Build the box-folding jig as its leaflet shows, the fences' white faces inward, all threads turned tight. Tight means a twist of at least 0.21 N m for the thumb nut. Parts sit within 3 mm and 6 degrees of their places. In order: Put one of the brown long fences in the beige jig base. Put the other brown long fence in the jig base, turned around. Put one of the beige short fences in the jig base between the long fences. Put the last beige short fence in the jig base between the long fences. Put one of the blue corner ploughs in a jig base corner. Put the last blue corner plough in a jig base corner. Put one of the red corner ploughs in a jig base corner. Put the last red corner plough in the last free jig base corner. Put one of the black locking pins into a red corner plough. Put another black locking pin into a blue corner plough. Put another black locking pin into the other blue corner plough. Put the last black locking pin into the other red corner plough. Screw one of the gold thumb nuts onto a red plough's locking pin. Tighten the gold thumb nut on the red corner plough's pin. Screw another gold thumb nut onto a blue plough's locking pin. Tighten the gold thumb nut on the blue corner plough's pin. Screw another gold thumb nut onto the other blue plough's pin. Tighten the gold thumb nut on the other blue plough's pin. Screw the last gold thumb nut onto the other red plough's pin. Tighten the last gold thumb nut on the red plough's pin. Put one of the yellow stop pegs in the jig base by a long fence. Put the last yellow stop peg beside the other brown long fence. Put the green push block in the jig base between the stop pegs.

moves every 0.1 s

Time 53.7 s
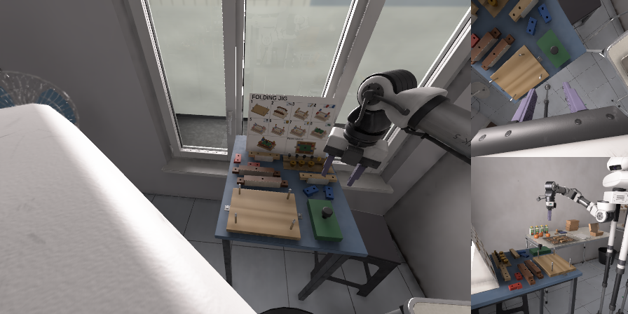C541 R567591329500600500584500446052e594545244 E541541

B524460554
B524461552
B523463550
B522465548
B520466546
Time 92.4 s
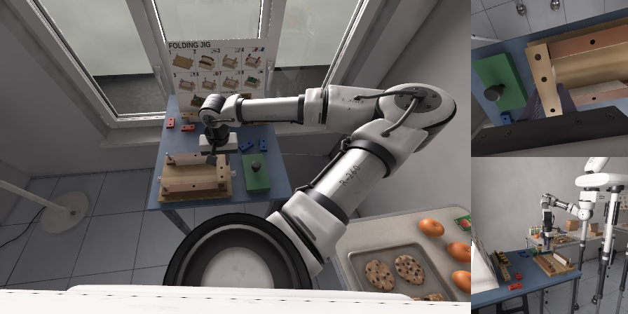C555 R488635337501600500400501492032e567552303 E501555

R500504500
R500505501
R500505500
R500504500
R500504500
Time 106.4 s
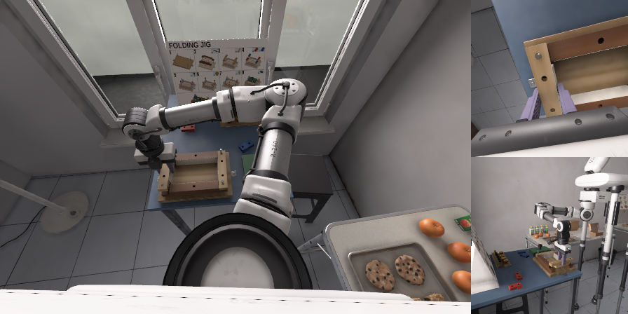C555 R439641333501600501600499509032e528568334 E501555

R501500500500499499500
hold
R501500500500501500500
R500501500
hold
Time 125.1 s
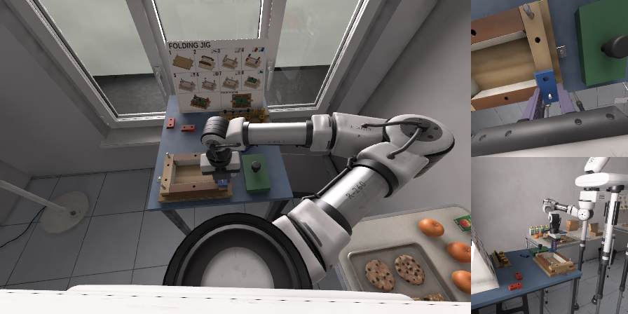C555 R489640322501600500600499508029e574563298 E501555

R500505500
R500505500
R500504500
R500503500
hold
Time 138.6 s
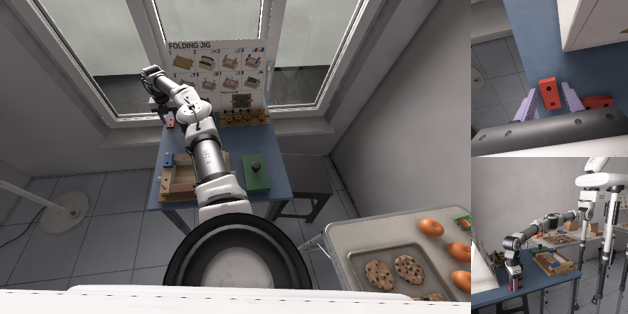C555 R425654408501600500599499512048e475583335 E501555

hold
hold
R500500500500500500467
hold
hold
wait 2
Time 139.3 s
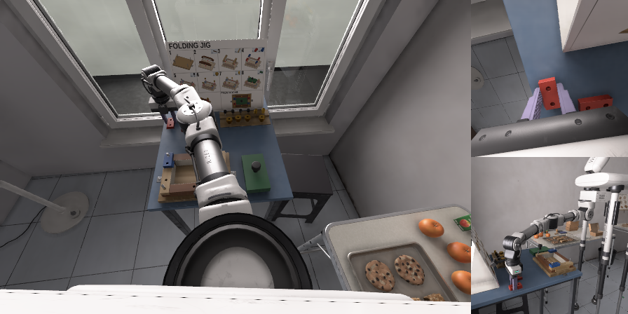C555 R425654408501600500599499512029e475583335 E501555

hold
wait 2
R500487500
R501472500
R501457500
R502449498
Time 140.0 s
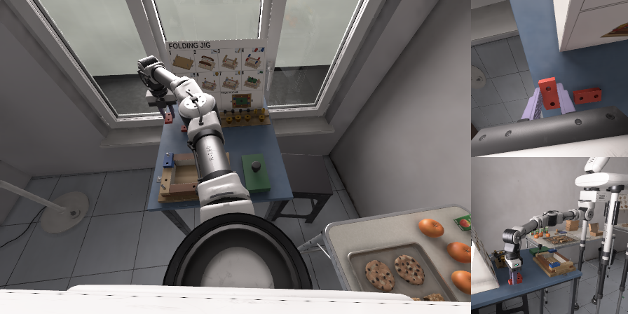C555 R425643408501600500599499512029e478577336 E501555

R512456489
R523469479
R532481472500501500500
R540491463
R546498457
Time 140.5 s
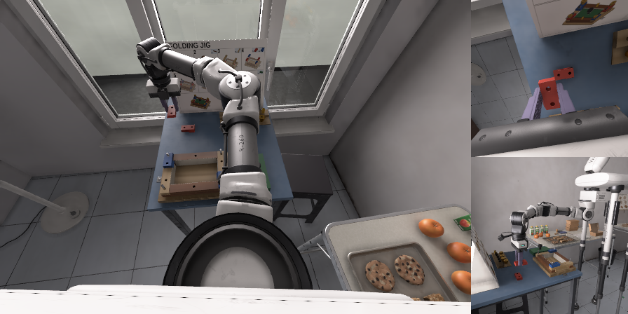C555 R438628396501600501599498511029e507566338 E501555

R548501456498501500500
R548501456
R548501456
R548500457499501500500
R548501457
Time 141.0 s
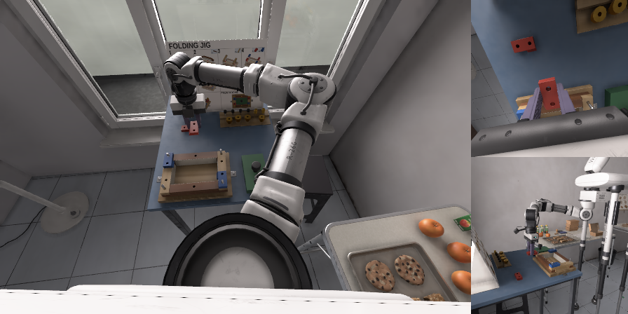C555 R464628372501600501600499510029e541562327 E501555

R547501457499501500500
R545501459499501500500
R538503465
R528508474
R517511484
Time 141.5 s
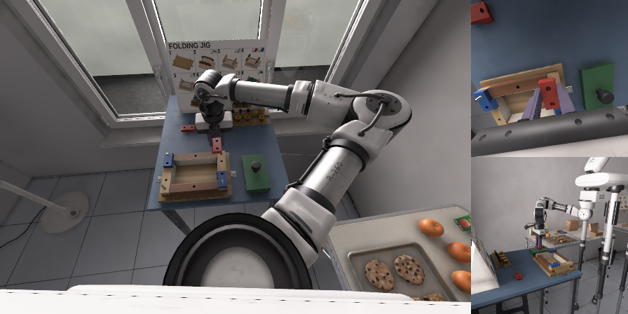C555 R485630353501600500600499508029e564560310 E501555

R507510494
R502507499
R500504500500501500500
hold
hold
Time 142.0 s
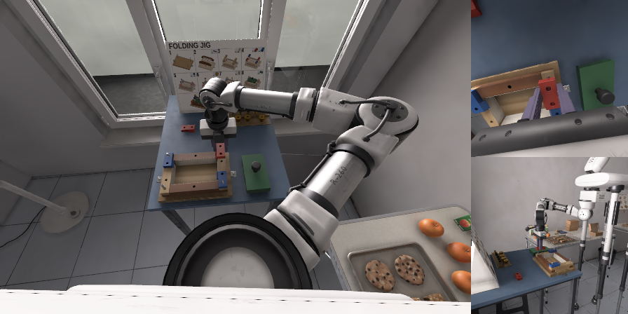C555 R487633351501600500600499508029e565562309 E501555

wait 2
R500501500
R500503500
R500504500
R500505500
R500505500
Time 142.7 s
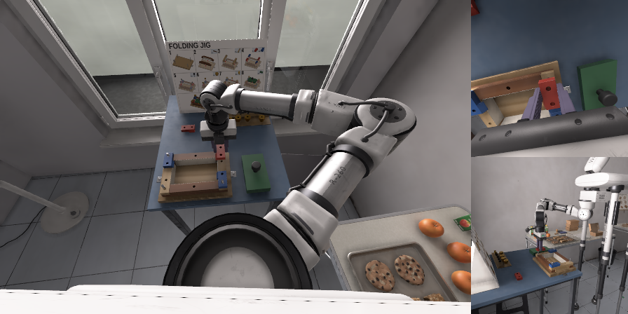C555 R487635351501600500600499508029e565562309 E501555

R500504500
R500504500
R500505500
R500505500
R500505500
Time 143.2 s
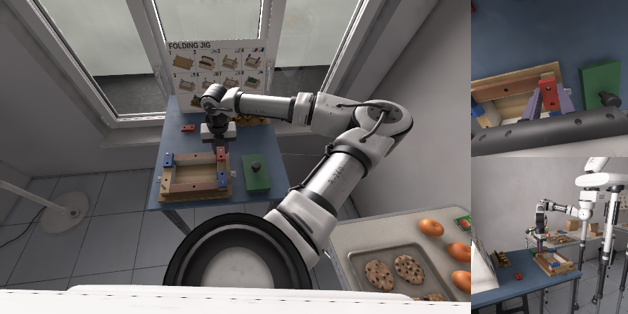C555 R487637351501600500600499508029e565564309 E501555

R500504500
R500503500
R500502500
R500502500
R500502500
R500500500
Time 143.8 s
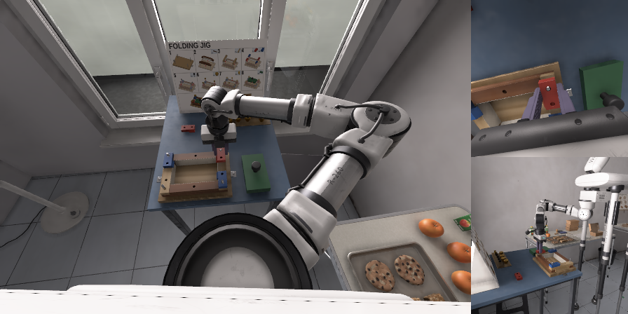C555 R487639351501600500600499508029e565565309 E501555

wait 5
R500501501
R500501502
R499501501
R498500500
R499500499
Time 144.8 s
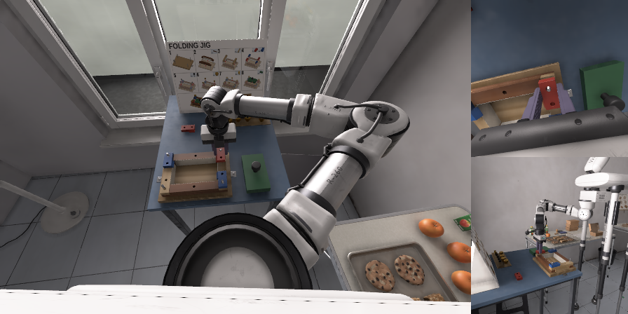C555 R487639351501600500600499508029e565565310 E501555

R500500498
hold
R501500499
hold
R502500499
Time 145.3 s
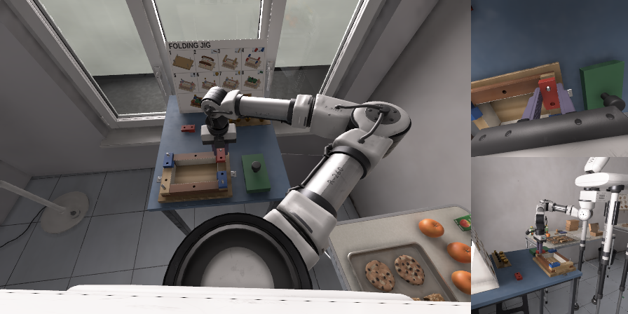C555 R487639351501600500600499508029e565565309 E501555

R502500500
R501500501
R500500501
hold
hold
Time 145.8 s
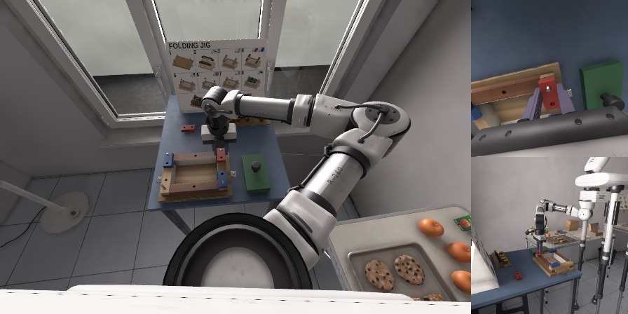C555 R487639351501600500600499508029e565565309 E501555

R500501499
hold
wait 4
R500501500
R499503500
R499504500
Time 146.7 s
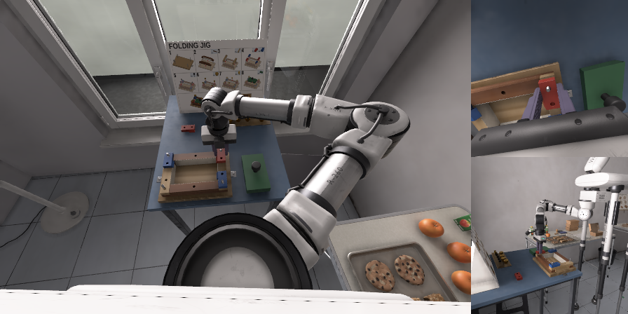C555 R487640351501600500600499508029e565565310 E501555

R500505500
R500504500
R500503500
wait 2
R500501500500500500513
hold
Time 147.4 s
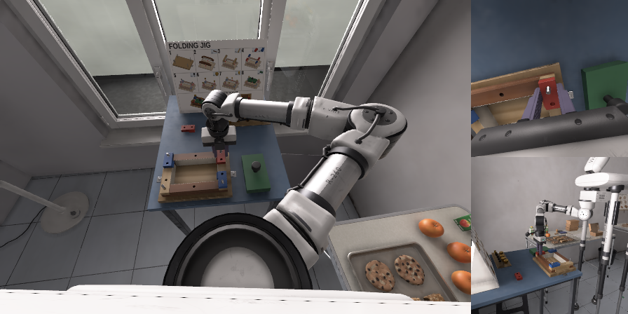C555 R487642351501600500600499508029e565566310 E501555

hold
hold
hold
hold
hold
hold
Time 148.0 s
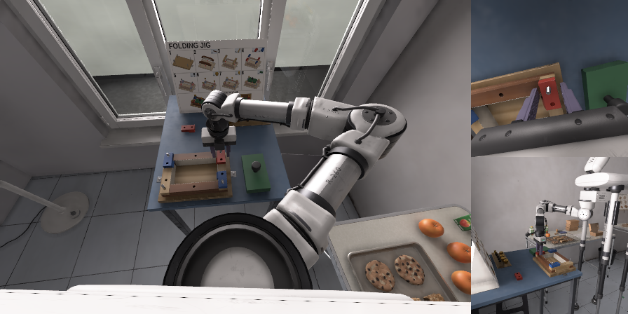C555 R487642351501600500600499508042e565566310 E501555

R500489501500500500506
R498477502500502500500
R492469509500509500500
R483467518500518500500
R472477530500528500500
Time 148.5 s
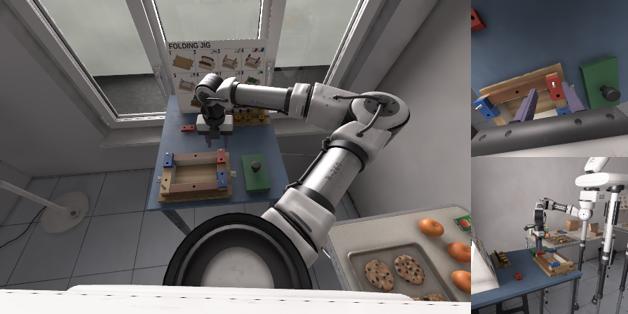C555 R483630355501600500600499493048e561560312 E501555

R464490538500536500500
R461497542500540500500
R461499542500542500500
R461500542500542500500
R460501543501541500500
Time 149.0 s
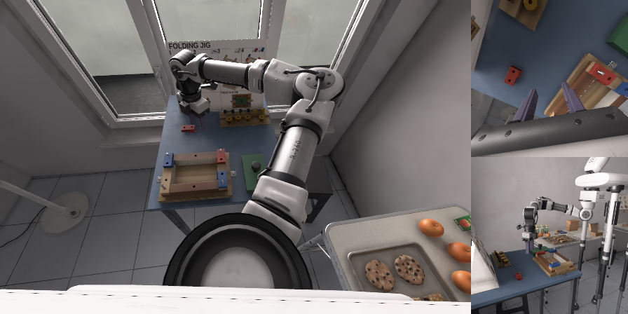C555 R463627377501600499569498428048e537559329 E501555

R460504543501541500500
R462507541501540500500
R470519533501532500500
R479529524501523500500
R489530514501513500500
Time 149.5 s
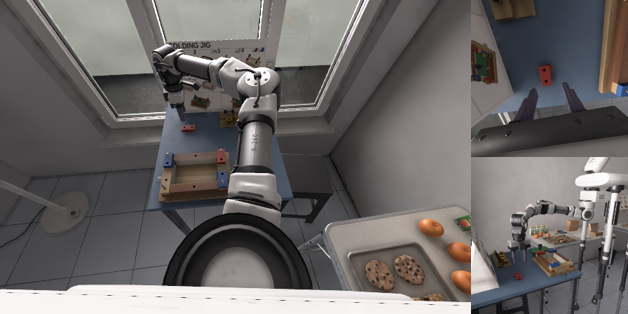C555 R446634396502600499512498401048e512565337 E501555

R496525506
R500517502
R500509501501500500500
R500505500
hold
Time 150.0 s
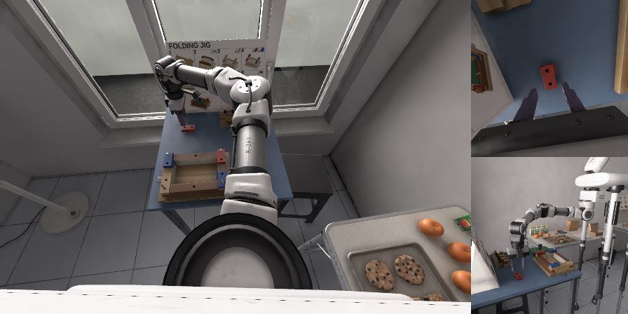C555 R444642398502600500508500400048e509569338 E501555

R501500500
hold
hold
hold
R500511500
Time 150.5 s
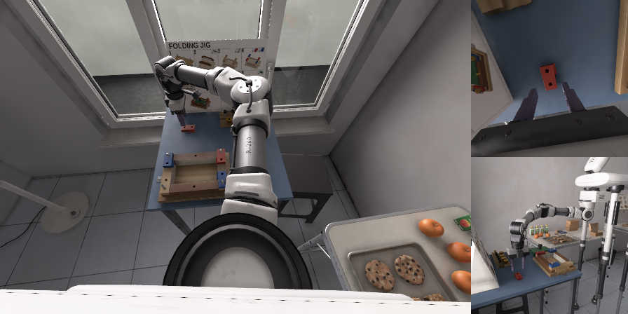C555 R444642398502600500508500400048e509569338 E501555

R500522500
R500526500
R500523500
R500517500
R500510500
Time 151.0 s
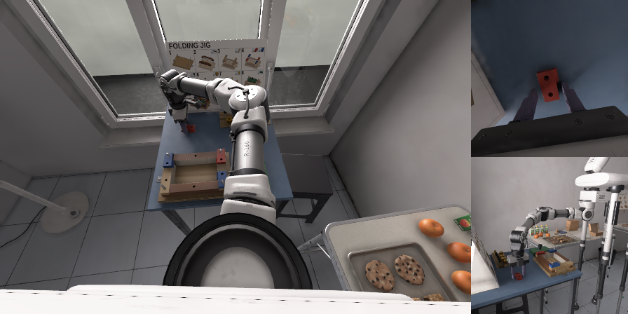C555 R445654398502600500508500400048e508575338 E501555

R500505500
hold
hold
hold
R500500500500500500467
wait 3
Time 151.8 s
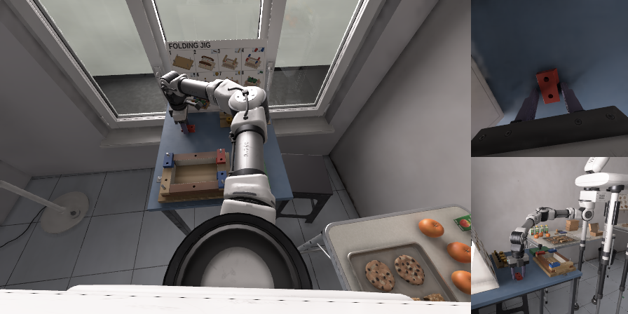C555 R445655398502600500508500400037e508576338 E501555

hold
hold
hold
hold
R500488500
R500474500
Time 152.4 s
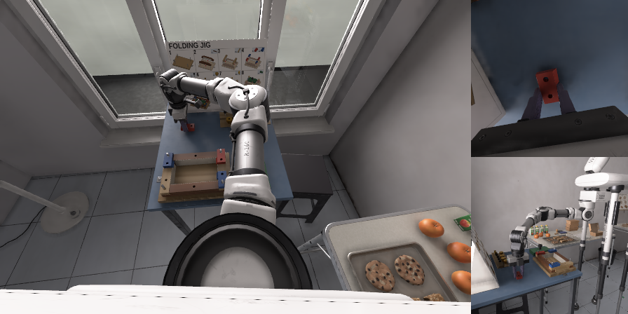C555 R445651398502600500508500400029e509575338 E501555

R500459499
R500451496500498500500
R500453482500490500500
R499463466500481500500
R498480451499472500500
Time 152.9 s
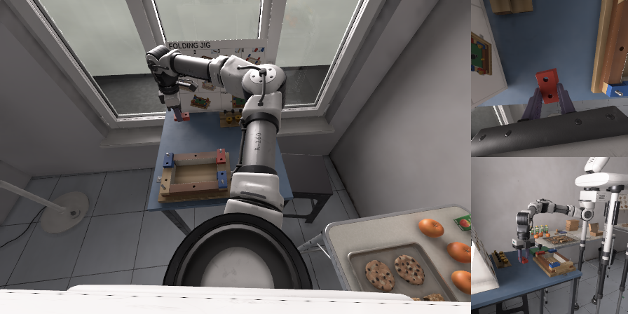C555 R444629388501600501528501404029e515562336 E501555

R497494442499467500500
R497500438499465500500
R497501437499465500500
R497501438499464500500
R497500438499464499500
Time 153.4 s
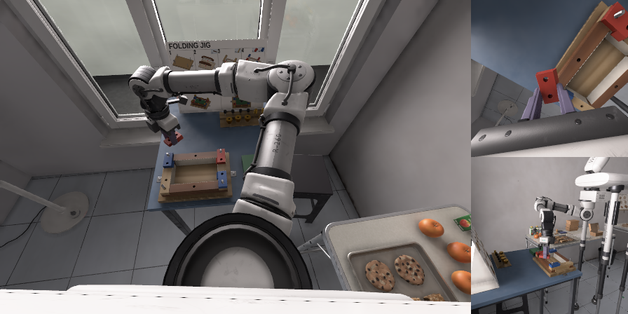C555 R442628354501600501581500441029e527558332 E501555

R497501438499465499500
R497501438499465500500
R497501441499466500500
R497502446499469500500
R497506459499477500500
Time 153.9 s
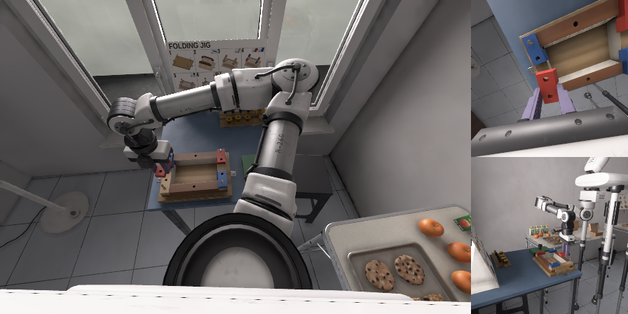C555 R440629324501600501600499498029e529557332 E501555

R498511474499485500500
R499511487499492500500
R500508496
R500504499
hold
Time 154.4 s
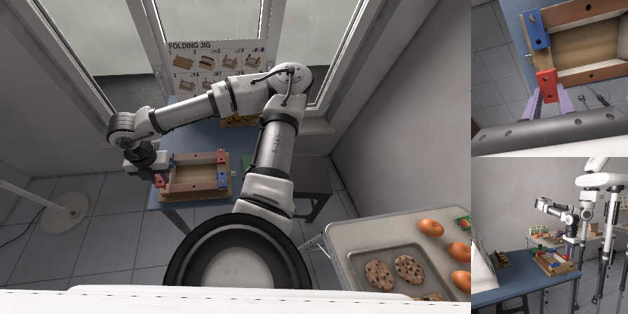C555 R440633319501600500600499508029e527559333 E501555

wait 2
R499501499
R499503499
R500504500
R500504500
R500504500
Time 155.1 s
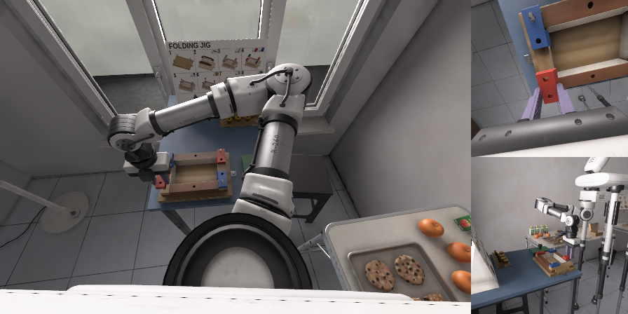C555 R440634319501600500600499508029e527560333 E501555

R500505500
R500505500
R500505500
R500505500
R500505500
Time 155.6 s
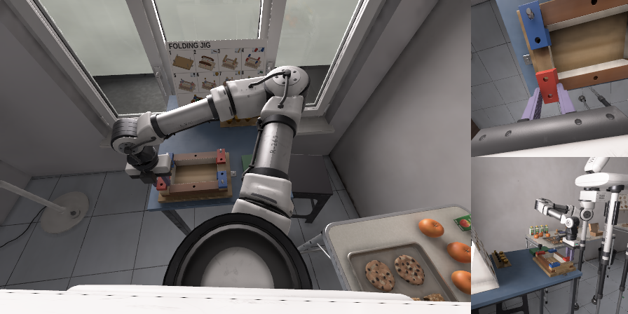C555 R440637319501600500600499508029e526561333 E501555

R500504500
R500504500
R500503500
R500502500
R500500500
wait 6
R501501501
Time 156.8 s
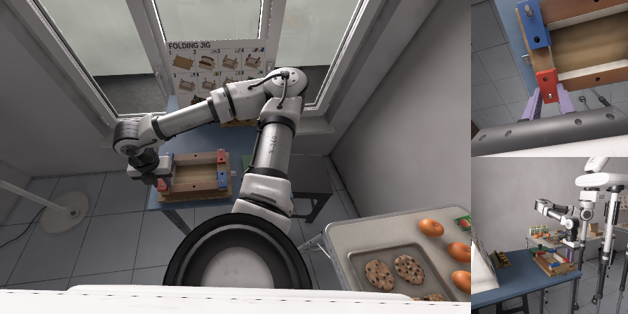C555 R440639319501600500600499508029e526562334 E501555

hold
R500501501
R499500501
R498500500
R498500499
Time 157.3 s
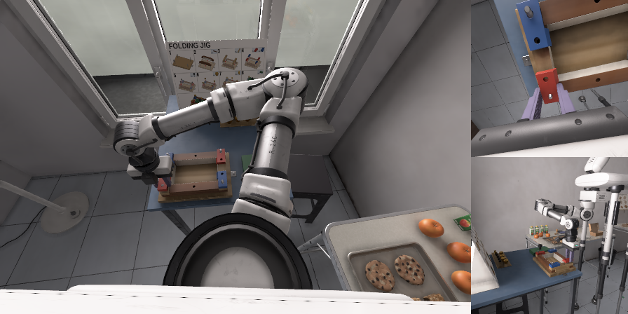C555 R439639319501600500600499508029e526562334 E501555

R499500498
hold
R500500498
R501500499
hold
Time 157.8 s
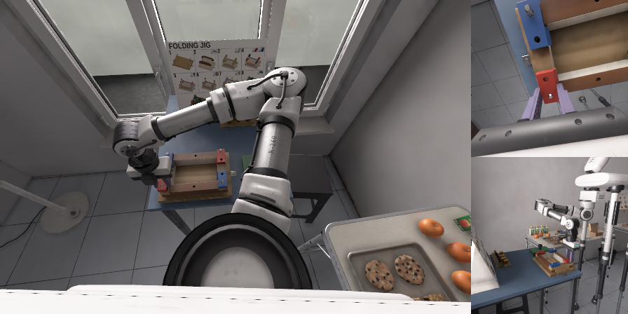C555 R439639319501600501600499508029e526562334 E501555

R501500500500500500500
R501500500
hold
R499501500
hold
hold
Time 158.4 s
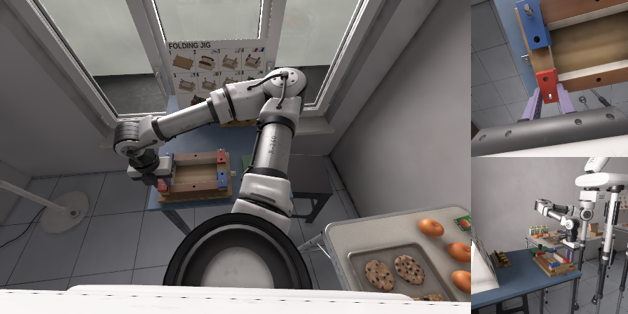C555 R439640319501600501600499508029e526562334 E501555

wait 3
R500501500
R500503500
R500504500
R500505500
R500504500
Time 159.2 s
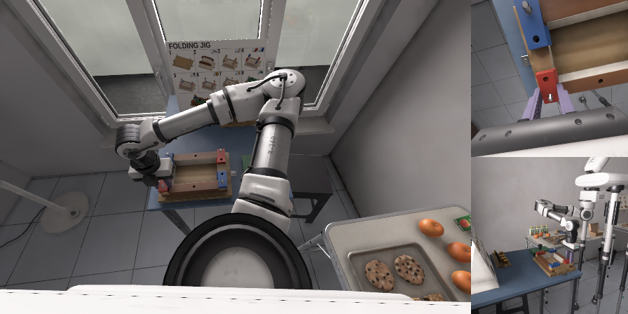C555 R440642319501600501600499508029e526563334 E501555

R500503500
R500502500
hold
R500500500
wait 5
R500500500500500500513
hold
hold
hold
